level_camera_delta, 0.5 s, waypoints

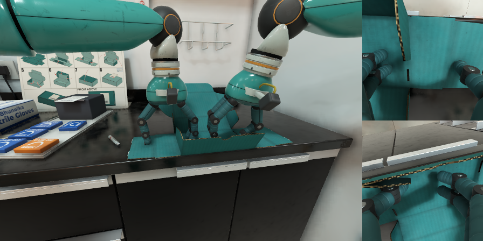R 110 151 306, -22 96 15, -97 -21 -8, 40, tips 0 -29 146, 12 28 146, -12 28 146. L -30 164 326, 1 100 0, -99 2 -16, 89, tips 0 53 145, 12 -55 147, -12 -51 147. Base. Head -3 20. Camera 181, 0 34 94, 100 0 0

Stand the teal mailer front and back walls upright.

R525468527499504500501t500499500i500500500m500500500 L499509499499500501498t500499501i500504500m500497501 B500500500
